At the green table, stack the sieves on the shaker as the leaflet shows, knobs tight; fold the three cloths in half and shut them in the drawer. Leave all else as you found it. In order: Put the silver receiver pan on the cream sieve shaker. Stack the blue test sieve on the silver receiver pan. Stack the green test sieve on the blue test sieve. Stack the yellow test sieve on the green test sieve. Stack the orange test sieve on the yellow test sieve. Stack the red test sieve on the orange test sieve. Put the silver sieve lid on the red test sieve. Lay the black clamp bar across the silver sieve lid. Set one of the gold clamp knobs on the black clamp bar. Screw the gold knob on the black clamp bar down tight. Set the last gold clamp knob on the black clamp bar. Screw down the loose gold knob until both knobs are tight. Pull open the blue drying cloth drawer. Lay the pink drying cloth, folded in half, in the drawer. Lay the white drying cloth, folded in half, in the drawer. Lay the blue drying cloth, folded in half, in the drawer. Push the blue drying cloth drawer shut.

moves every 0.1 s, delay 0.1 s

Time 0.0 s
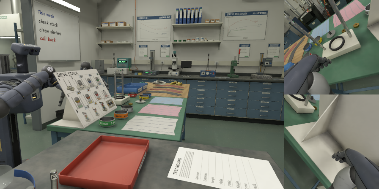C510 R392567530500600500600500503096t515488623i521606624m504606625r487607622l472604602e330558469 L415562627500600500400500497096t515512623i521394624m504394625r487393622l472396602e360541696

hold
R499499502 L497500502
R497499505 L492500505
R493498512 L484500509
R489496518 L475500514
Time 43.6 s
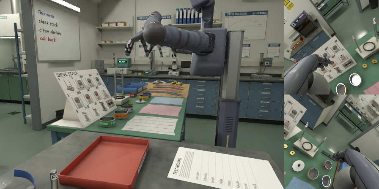C510 R522492630500600500403500526096t515488623i521606624m504606625r487607622l472604602e576474693 L491492543500600500597500474096t515512623i521394624m504394625r487393622l472396602e510473461

Li501500500m501500500r500524499l501512505
Li502500500m502500500r501558481l504543504
Li502500500r502559455l507563480
Lr503537450l506549456
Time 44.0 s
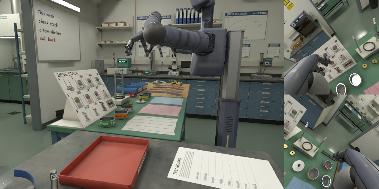C510 R523492630500600500403500526096t515488623i521606624m504606625r487607622l472604602e576474693 L491492543500600500597500474096t515512623i522395624m505394625r488438613l474426609e510473461

Lr501511468l502522458
Lr501501489l500502477
Ll500500494
Lr500499496l501499496
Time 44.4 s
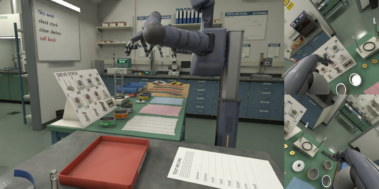C510 R522492630500600500403500526096t515488623i521606624m504606625r487607622l472604602e576474693 L491492543500600500597500474096t515512623i523394624m506394625r490461570l478462563e510473461

Rr500497501
Ri501500500m501500500r500476499l501488505
Ri502500500m502500500r501442481l504457504
Ri502500500r502440455l507437480 Lr500500499
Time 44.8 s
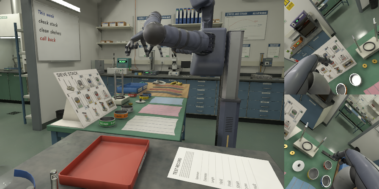C510 R522492630500600500403500526096t515488623i522605624m504606625r487590622l473597606e576474693 L491492543500600500597500474096t515512623i523394624m506394625r490460567l479461560e510473461

Rr503463450l506451456
Rr501489468l502478458
Rr501499489l500498477
Rl500500494
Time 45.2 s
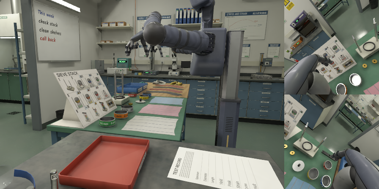C510 R523492630500600500403500526096t515488623i523606624m506606625r490539571l478538565e576474693 L491492543500600500597500474096t515512623i523394624m506394625r490460566l479461560e510473461

R500501501t500501500i500498501m500499500r500501495l501501496 L500501500t500499500i500502501m500501500
R500503502t500506502i500496502m500497501l501501497 L499504500t500494502i500504502m500503501r500500498l500500499
R499506505t500501500i500498501m501500500 L497509501t500498500i501501500m500502500r500500499l500499500
R498511510i501500500m500499500 L495517502r500500501l500500501
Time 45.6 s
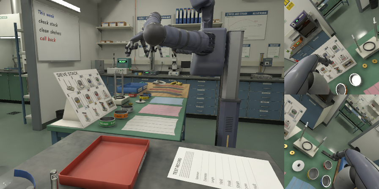C510 R522493631500600500403500526096t515491624i523602625m506605626r490540566l479539560e576474694 L491493543500600500597500474096t515509624i523398625m506396626r490460565l479461559e511473461

R498517514 L493524502r500500501l500500501
R497522517t500499500 L490530503
R497524519 L489535504t500501500i500496499
R497525520 L489537504
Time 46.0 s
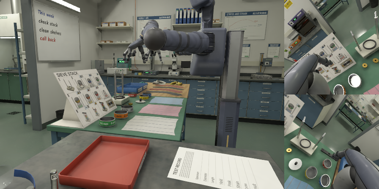C510 R521501637500600500403500526096t515489623i524604625m506604625r490540566l479539559e584478696 L487505544500600500597500474096t515510623i524400626m506396625r490460566l479461560e511479460

R496525521 L489536503
R496524521 L489535503
R497525520 L489536504e502513498
R497525520 L489536504
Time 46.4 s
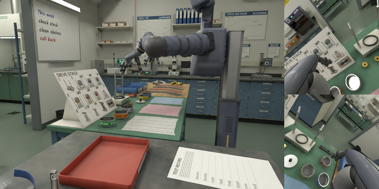C510 R519512647500600500403500526096t515489623i524604625m506604625r490540566l479539559e595482699 L482521546500600500597500474096t515511623i524396625m506396625r490460566l478461560e512487459

R496525521 L489536504
R496525521 L490536503500501500500
R496525520 L491536502
R496524520 L493537502
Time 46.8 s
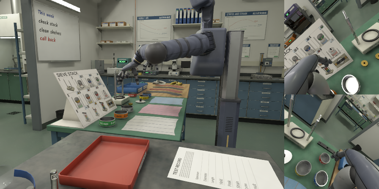C510 R518524656500600500403500526096t515489623i524604625m506604625r490540566l479539559e605484699 L477537547501600500596499473096t515511623i524396625m506396625r490460566l478461560e512493460

R497524520 L495537502
R497525520 L498537501
R496524519 L500535500e503511501
R497521517 L500531499
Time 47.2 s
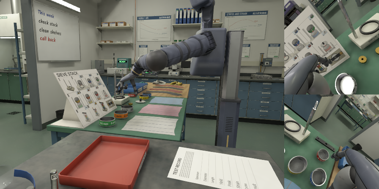C510 R516535665500600500403500526096t515489623i524604625m506604625r490540566l479539559e610485699 L476554548501600500596499473096t515511623i524396625m506396625r490460566l478461560e514501461

R498516514 L499525499
R498511509500501500500 L500517500
R499506504 L500509500
R500502501 L501504500
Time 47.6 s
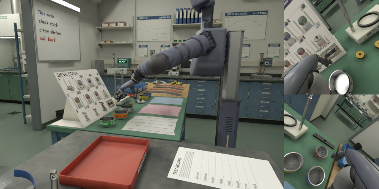C510 R515541670500600500404501526096t515489623i524604625m506604625r490540566l479539559e612485699 L475564548500600500596500473096t515511623i524396625m506396625r490460566l478461560e515505462

hold
hold
hold
L499502500
L499505500
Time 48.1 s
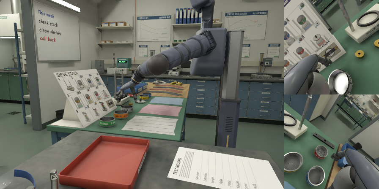C510 R515542670500600500404500526096t515489623i524604625m506604626r490540566l479539559e612485699 L476564548500600500596500473096t515511623i524396625m506396625r490460566l478461560e515505462

L500510500
L500514500
L500515500
L500514500
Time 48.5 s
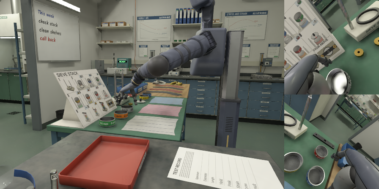C510 R515542670500600500404500526096t515489623i524604625m506604626r490540566l479539559e612485699 L475568548500600500596500473096t515511623i524396625m506396625r490460566l478461560e515507462

L500511500
L500507500
L500503500500500501500
hold
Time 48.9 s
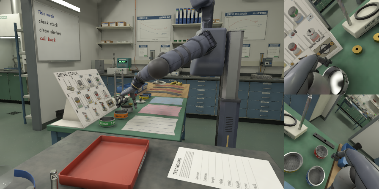C510 R515542670500600500404500526096t515489623i524604625m506604625r490540566l479539559e612485699 L475573548500600500596500473096t515511623i524396625m506396625r490460566l478461560e516509463

hold
hold
Lt500488501i500508500m500508500
Lt500484501i500512500m500512500
Li500511500m500512500
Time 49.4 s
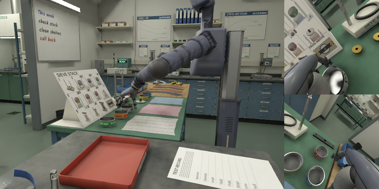C510 R515542670500600500404500526096t515489623i524604625m506604625r490540566l479539559e612485699 L475574548500600500596500473088t515504624i524402626m506400625r490460566l478461560e516510463

Lt500495500i500504500m500505500
Lt500501500i500504500m500505500
Lt500493500m500502500r500500499l500500499
Lt500486500i500505500m500504500r500500497l501500497
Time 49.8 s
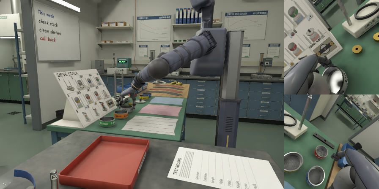C510 R515542670500600500404500526096t515489623i524604625m506604625r490540566l479539559e612485699 L475574548500600500596500473074t515498624i524410625m506409625r490460566l478461560e516510463

R500500500 Lt500478499i500507500m500506499
Lt501481500m500508500r500500497l501499497
Lt501484500r500500497l501500497
Lt501487500i499506501m500507500r500500497
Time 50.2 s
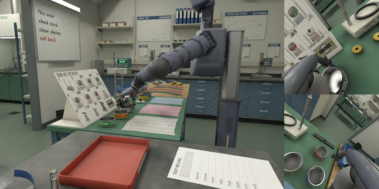C510 R515542670500600500404500526096t515489623i524604625m506604626r490540566l479539559e612485699 L475574548500600500596500473070t515494624i524410625m506407625r490460563l479460556e516510463

Lt501488500r500500497l500500498
Lr500500497l500500498
L500499500t501480499i499511500m500511499l500499498
L500497500t501470496i499515499m500515498r500499498l500499498
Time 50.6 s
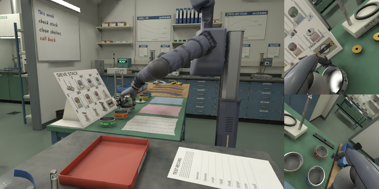C510 R515542670500600500404500526096t515489623i524604625m506604625r490540566l479539559e612485699 L475574548500600500596500473071t515495625i524410626m506408626r490460559l479460554e516510463

L500494500t501469496i499516500m500516498
L500490499t501470496i499514500m500515498r500499499l500499499
L500486499t501473497i499513500m500514499r500499499l500499499
L500481500t501475498i499513500m500513499
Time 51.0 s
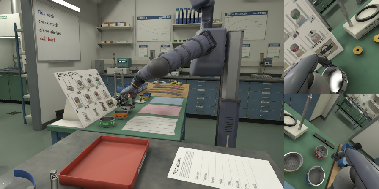C510 R515542670500600500404500526096t515489623i524604625m506604625r490540566l479539559e612485699 L475570548500600500596500473069t515494625i524410626m506408625r490459557l478459552e516509463

L500479502t501477498i499512500m500512499r499499499e496490499
L501478505t501478498i499511500m500511499r499499499e494489502
L502481511500500499500t501479498
L503486518i499510500r500499499
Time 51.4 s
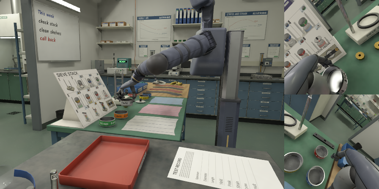C510 R515542670500600500404500526096t515489623i524604625m506604625r490540566l479539559e612485699 L476561549500600500596500474070t515494625i524410626m506408625r490458556l478458551e514505462

L505492523t501480499
L506495528m500510499
L506498530t501481499
L506499531
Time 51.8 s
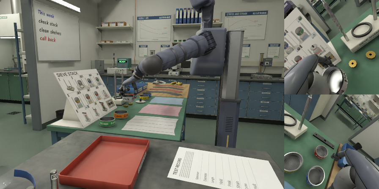C510 R515542670500600500404500526096t515489623i524604625m506604625r490540566l479539559e612485699 L478558560500600500596500473070t515495624i524411626m506408625r490457556l478458551e510506471

L506498531t501479499e489505529
L506498530e490503529
L506499530e491502529
L507499531
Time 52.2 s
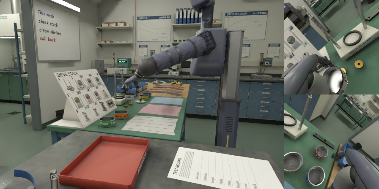C510 R515542670500600500404500526096t515489623i524604625m506604625r490540566l479539559e612485699 L481558574500600500596500473070t515495624i524411626m506408625r490457556l478458551e505509484

L506498530t501478498m501511499
L506498530
L506498531
L506498531
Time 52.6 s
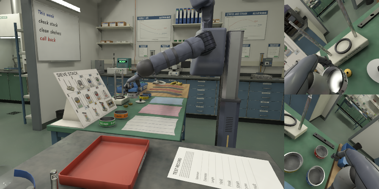C510 R515542670500600500404500526096t515489623i524604625m506604625r490540566l479539559e612485699 L483557588501600500596499473070t515494624i524411625m506408625r490457556l478458551e503510498

L505499529e499500529
L503499528501500501500e499498527
L498499525t502480499i498510500m500510499
L491499521
